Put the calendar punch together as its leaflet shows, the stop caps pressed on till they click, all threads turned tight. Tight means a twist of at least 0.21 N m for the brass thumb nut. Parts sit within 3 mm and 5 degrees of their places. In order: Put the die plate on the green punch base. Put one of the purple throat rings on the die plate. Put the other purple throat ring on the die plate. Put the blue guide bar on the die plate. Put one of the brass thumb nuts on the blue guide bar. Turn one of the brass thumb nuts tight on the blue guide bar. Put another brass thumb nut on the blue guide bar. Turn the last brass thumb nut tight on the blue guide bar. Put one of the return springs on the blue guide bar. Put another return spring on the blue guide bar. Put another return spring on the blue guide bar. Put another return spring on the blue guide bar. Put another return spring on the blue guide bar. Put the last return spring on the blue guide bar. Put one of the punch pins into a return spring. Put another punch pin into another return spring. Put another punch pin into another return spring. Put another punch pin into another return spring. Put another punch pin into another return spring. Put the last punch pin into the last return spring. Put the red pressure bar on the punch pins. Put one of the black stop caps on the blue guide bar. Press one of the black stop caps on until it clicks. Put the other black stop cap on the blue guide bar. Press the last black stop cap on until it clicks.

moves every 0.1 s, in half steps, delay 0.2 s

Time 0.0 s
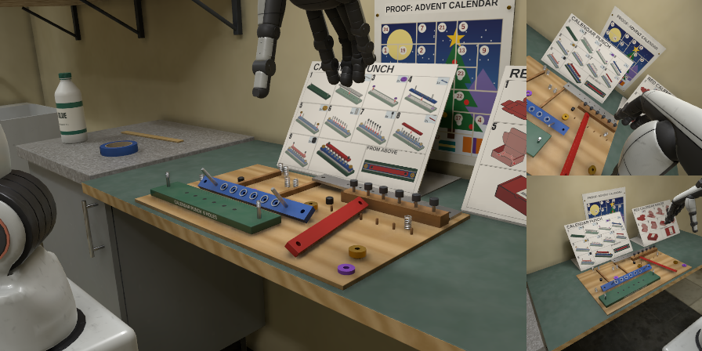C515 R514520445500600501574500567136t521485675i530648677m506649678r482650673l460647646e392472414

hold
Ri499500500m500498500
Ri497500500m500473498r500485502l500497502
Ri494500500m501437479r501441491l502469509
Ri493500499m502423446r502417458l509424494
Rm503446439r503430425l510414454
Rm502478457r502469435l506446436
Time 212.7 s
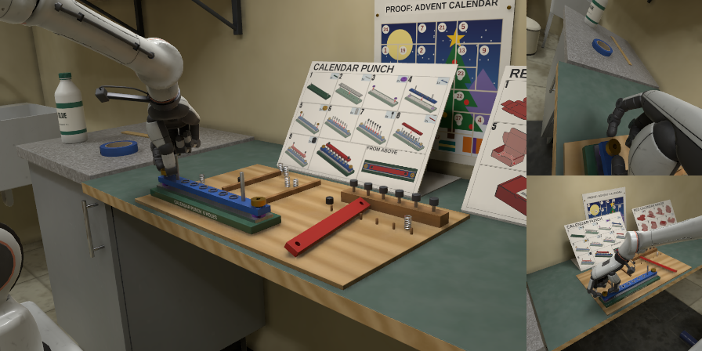C515 R442578533499600504494496600008t510544655i541584656m509562600r486558588l469558580e400482414

Rt505508498i495493497
hold
Rt506506497i496495497
Rt507505497i495496497
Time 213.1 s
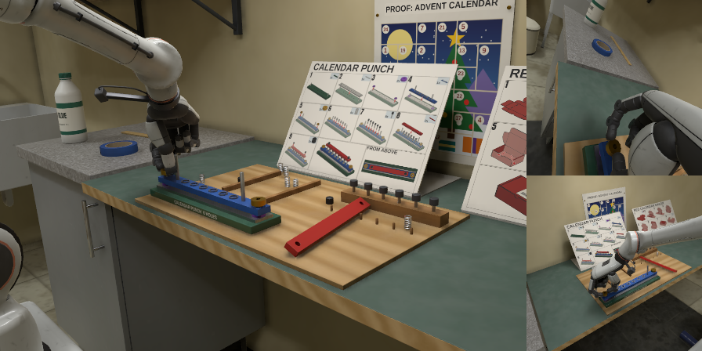C515 R442578533500600504494496600003t512548655i538581657m509562600r486558588l469558580e400482413

Rt508505497i494496497
Rt508505497i493496497
Rt508506497i494495497
Rt508506497i495494496
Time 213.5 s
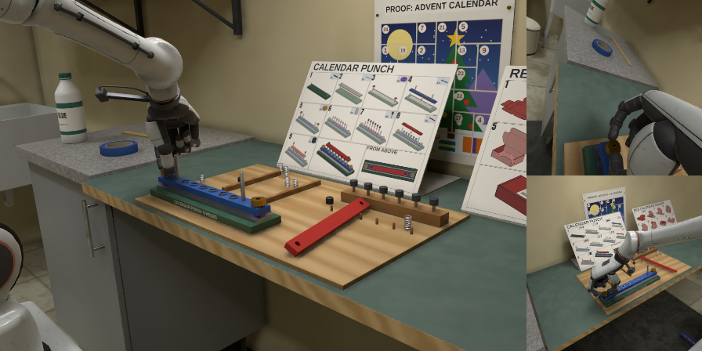C515 R442578533500600504493496600006t517546655i533583657m509562600r486558588l469558580e400482414

Rt507507497i497494497
Rt503499499i497500499
Rt502497500i499503500
Rt500495500i499505500
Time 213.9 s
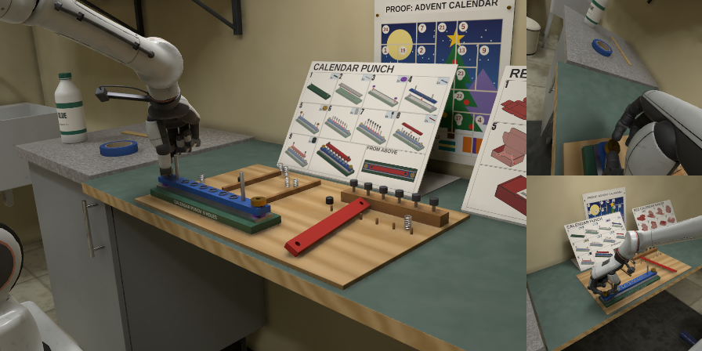C515 R443578533500600504493496600008t524544655i526585657m509562600r486558588l469558580e400482414

Rt497496500i502504500
Rt492499500i507501500
Rt487503500i512497500
Rt487506500i513494500
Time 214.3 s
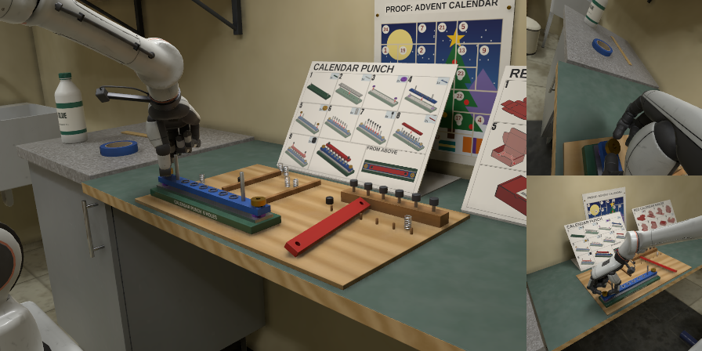C515 R443578533500600504493496600015t521540655i528590656m509562600r486558588l469558580e400482414

Rt492506499i508494499
Rt498508499i501493499
Rt502510498i496492498
Rt504511498i495491498
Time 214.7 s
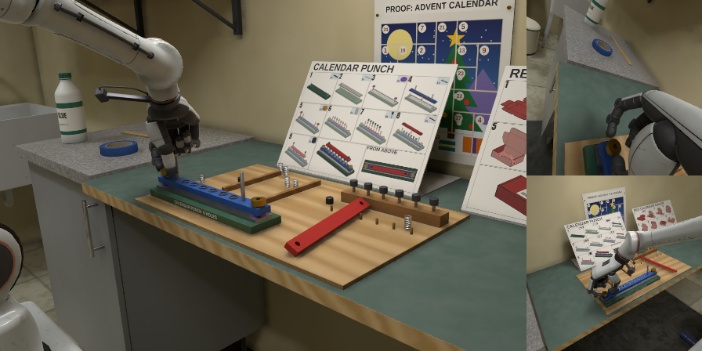C515 R442578533500600504494496600006t511545655i540583656m509562600r486558588l469558580e400482414

Rt505507498i496495498
Rt505506498
Rt506505497i495496497
Rt507505497i494496497
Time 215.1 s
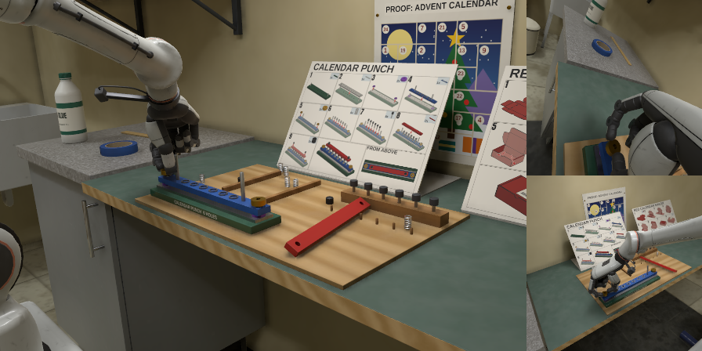C515 R442578533500600504494496600003t513547656i537581657m509562600r486558588l469558580e400482413

Rt508505497i493496497
Rt509506496i494495496
Rt508506496i495495496
Rt507506497i496494497
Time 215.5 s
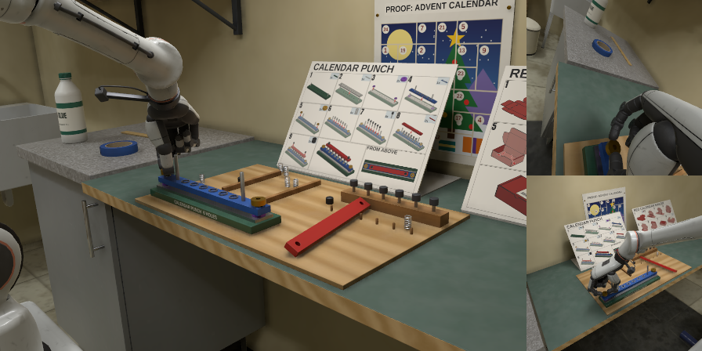C515 R442578533500600504493496600006t518545655i531584657m509562600r486558588l469558580e400482414

Rt506507497
Rt502498500i498502500
Rt501496500i500505500
Rt499495500
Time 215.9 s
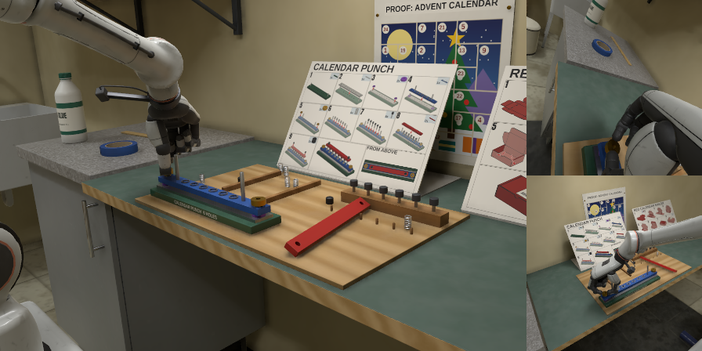C515 R443578533500600504493496600009t524544655i525585656m509562600r486558588l469558580e400482414

Rt494497500i505502500
Rt489501500i510498500
Rt486505500i513495500
Rt489507500i510494500
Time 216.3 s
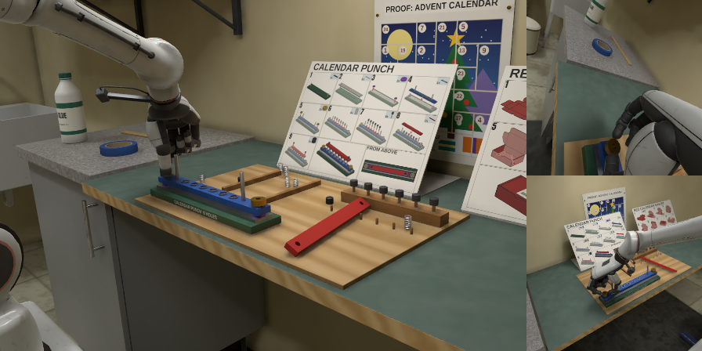C515 R443578533500600504493496600015t518540655i531589657m509562600r486558588l469558580e400482414

Rt496507499i504494499
Rt501509498i498493498
Rt504511497i495491497
Rt505507498
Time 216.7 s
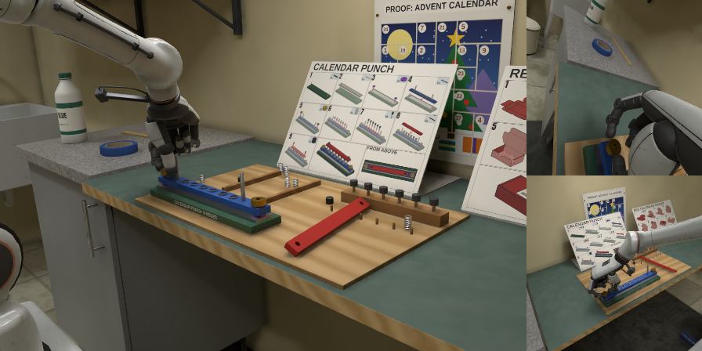C515 R442578533500600504494496600005t511546655i540582656m509562600r486558588l469558580e400482414

R502500499i496495498
Rt506506497i495496497
Rt507505497i494496497
Rt508505497i494496497
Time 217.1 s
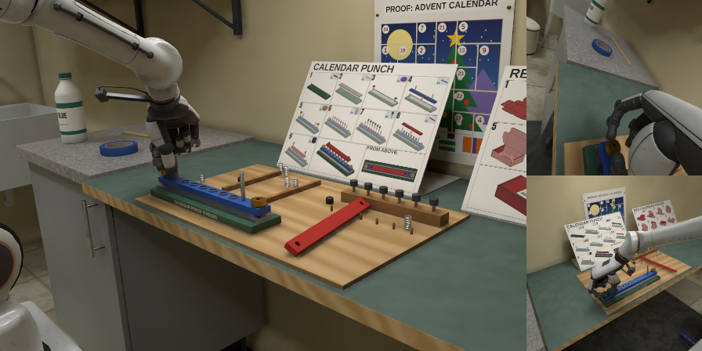C515 R442578533500600504494496600003t513547655i537581656m509562600r486558588l469558580e400482414

Rt508505497i494495497
Rt508506497i494495497
Rt508506497i495494497
Rt507507497i497494497
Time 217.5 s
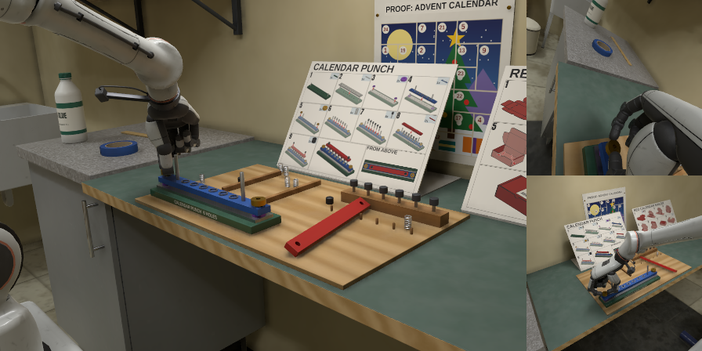C515 R442578533500600504493496600007t519545655i531584657m509562600r486558588l469558580e400482414

Rt503499500i498501500
Rt501497500i499504500
Rt500495500i499505500
Rt497496500i503503500
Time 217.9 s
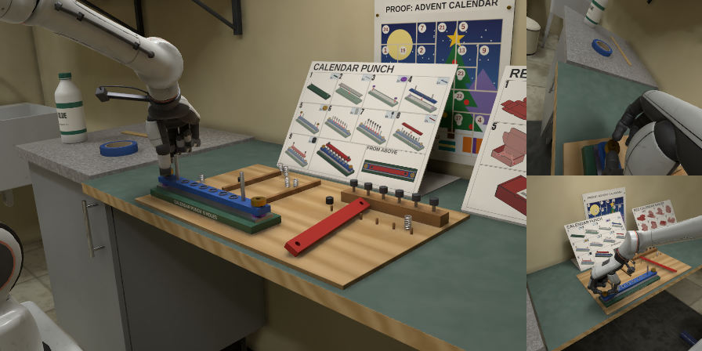C515 R443578533500600504493496600010t524543655i526587656m509562600r486558588l469558580e400482414

Rt491499500i508500500
Rt487504500i513496500
Rt487506500i512494500
Rt493507499i507494499
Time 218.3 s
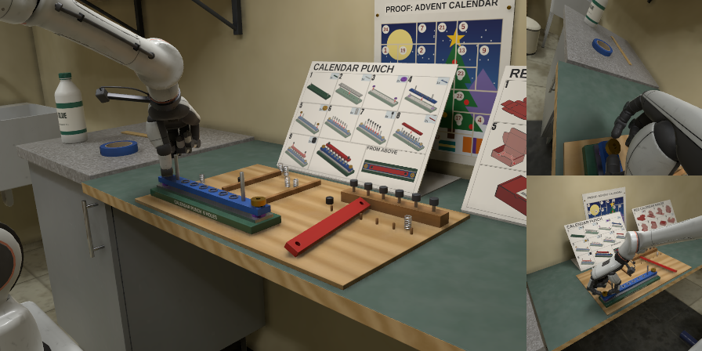C515 R443578533500600504493496600013t515541655i534589657m509562600r486558588l469558580e400482414

Rt500508498i500493498
Rt503510498i495492498
Rt504510498i495492498
Rt505507498i496495498
